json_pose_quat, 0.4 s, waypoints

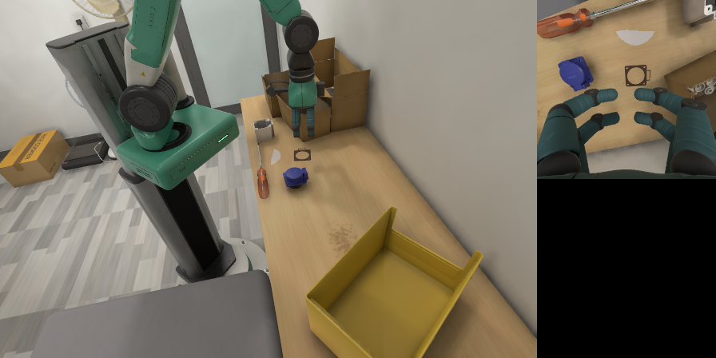R 354 231 101, 0 0 -100, -50 87 0, 20, tips 18 -18 131, 18 18 130, -18 18 130, -18 -18 130. Camera 703 -319 525, -51 55 -67, 80 59 -13
{"arm": {"position": [0.354, 0.231, 0.101], "rotation": [0.001, 0.258, -0.966, 0.001], "gripper": 0.020, "thumb": [0.018, -0.018, 0.131], "index": [0.018, 0.018, 0.130], "middle": [-0.018, 0.018, 0.130], "ring": [-0.018, -0.018, 0.130]}}

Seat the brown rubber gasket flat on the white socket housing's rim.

{"arm": {"position": [0.354, 0.232, 0.054], "thumb": [0.018, -0.017, 0.130]}}
